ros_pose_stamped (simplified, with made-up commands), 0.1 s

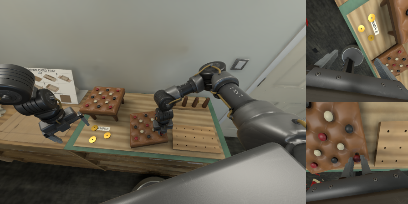R 404 -159 103, 0 0 -100, -15 -99 0, 22. L 440 271 284, 0 0 -100, 48 -88 0, 110. Base. Head -16 49. Camera 126 -22 745, 63 -18 -75, -27 -96 0
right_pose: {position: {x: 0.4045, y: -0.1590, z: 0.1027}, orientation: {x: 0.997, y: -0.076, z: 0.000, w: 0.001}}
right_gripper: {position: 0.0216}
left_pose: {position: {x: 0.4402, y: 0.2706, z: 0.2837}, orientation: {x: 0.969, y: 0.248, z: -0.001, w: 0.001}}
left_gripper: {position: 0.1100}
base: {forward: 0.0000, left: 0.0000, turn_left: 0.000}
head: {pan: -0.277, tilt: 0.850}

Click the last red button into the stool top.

right_pose: {position: {x: 0.4046, y: -0.1589, z: 0.0996}, orientation: {x: 0.997, y: -0.076, z: 0.001, w: 0.001}}
right_gripper: {position: 0.0000}
left_pose: {position: {x: 0.4401, y: 0.2710, z: 0.2836}, orientation: {x: 0.969, y: 0.248, z: -0.001, w: 0.001}}
base: {forward: 0.0001, left: 0.0000, turn_left: 0.000}
